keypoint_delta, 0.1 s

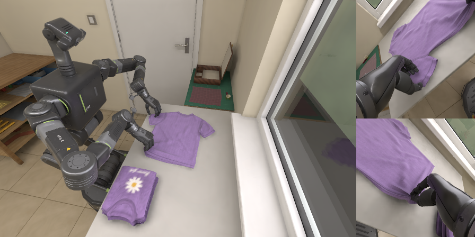R -167 707 574, -5 100 0, 99 5 -15, 0, tips 15 41 125, 21 51 126, 7 53 126, -12 47 122, -27 49 109. L -172 722 860, -5 100 2, -93 -5 37, 33, tips 15 -23 125, 21 -71 126, 4 -71 125, -12 -72 122, -28 -73 109. Base. Camera 749, 1 66 75, 100 -1 0

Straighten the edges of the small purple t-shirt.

R500500500t507544471i497473485m498485492r500501500l500501500 L501510500496500503504500499t500500500r500501500l500500500 B500500500
